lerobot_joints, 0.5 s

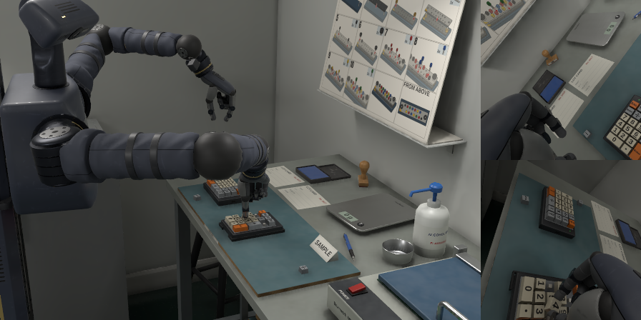R joints 99 32 -112 100 103 -40 -12, 502 -30 68, -5 -7 -100, 28 96 -8, 5, tips 15 32 125, 16 60 125, 7 44 72, -10 41 64, -22 39 58. L joints 135 68 -125 115 89 -63 35, 502 296 222, -8 2 -100, -98 21 8, 11, tips 15 -28 125, 15 -65 126, 6 -44 74, -10 -40 66, -21 -39 59. Torso joints 578. Base. Camera 142 -1485 793, 21 91 -36, 97 -23 1
{"right_j1.pos": 98.6, "right_j2.pos": 31.8, "right_j3.pos": -111.6, "right_j4.pos": 99.8, "right_j5.pos": 103.2, "right_j6.pos": -40.2, "right_j7.pos": -12.3, "right_grip.pos": 6, "right_thumb_x.pos": 15.0, "right_thumb_y.pos": 31.8, "right_thumb_z.pos": 124.8, "right_index_x.pos": 15.5, "right_index_y.pos": 60.3, "right_index_z.pos": 125.3, "right_middle_x.pos": 6.7, "right_middle_y.pos": 44.0, "right_middle_z.pos": 72.5, "right_ring_x.pos": -9.6, "right_ring_y.pos": 40.8, "right_ring_z.pos": 64.3, "right_little_x.pos": -21.6, "right_little_y.pos": 39.4, "right_little_z.pos": 58.3, "left_j1.pos": 134.5, "left_j2.pos": 67.8, "left_j3.pos": -124.5, "left_j4.pos": 115.3, "left_j5.pos": 89.1, "left_j6.pos": -63.2, "left_j7.pos": 34.9, "left_grip.pos": 12, "left_thumb_x.pos": 14.8, "left_thumb_y.pos": -28.4, "left_thumb_z.pos": 124.8, "left_index_x.pos": 15.2, "left_index_y.pos": -65.4, "left_index_z.pos": 125.5, "left_middle_x.pos": 5.8, "left_middle_y.pos": -43.5, "left_middle_z.pos": 74.1, "left_ring_x.pos": -10.1, "left_ring_y.pos": -40.2, "left_ring_z.pos": 65.6, "left_little_x.pos": -21.2, "left_little_y.pos": -39.2, "left_little_z.pos": 59.2, "t1.pos": 577.6, "forward.pos": 0.0, "left.pos": 0.0, "turn_left.pos": 0.0}

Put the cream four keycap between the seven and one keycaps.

{"right_j1.pos": 90.4, "right_j2.pos": 24.5, "right_j3.pos": -102.3, "right_j4.pos": 87.5, "right_j5.pos": 114.9, "right_j6.pos": -52.8, "right_j7.pos": -43.6, "right_grip.pos": 3, "right_thumb_x.pos": 15.0, "right_thumb_y.pos": 33.1, "right_thumb_z.pos": 124.1, "right_index_x.pos": 15.5, "right_index_y.pos": 59.3, "right_index_z.pos": 125.5, "right_middle_x.pos": 6.7, "right_middle_y.pos": 43.9, "right_middle_z.pos": 72.9, "right_ring_x.pos": -9.6, "right_ring_y.pos": 40.9, "right_ring_z.pos": 64.2, "right_little_x.pos": -21.3, "right_little_y.pos": 39.4, "right_little_z.pos": 58.9, "left_j1.pos": 134.5, "left_j2.pos": 67.9, "left_j3.pos": -124.5, "left_j4.pos": 115.4, "left_j5.pos": 89.2, "left_j6.pos": -63.2, "left_j7.pos": 34.9, "left_grip.pos": 11, "left_thumb_x.pos": 15.2, "left_thumb_y.pos": -27.9, "left_thumb_z.pos": 124.7, "left_index_x.pos": 14.9, "left_index_y.pos": -65.2, "left_index_z.pos": 125.5, "left_middle_x.pos": 5.6, "left_middle_y.pos": -43.6, "left_middle_z.pos": 74.2, "left_ring_x.pos": -10.1, "left_ring_y.pos": -40.2, "left_ring_z.pos": 65.5, "left_little_x.pos": -21.7, "left_little_y.pos": -39.1, "left_little_z.pos": 59.3, "t1.pos": 577.6, "forward.pos": 0.0, "left.pos": 0.0, "turn_left.pos": 0.0}
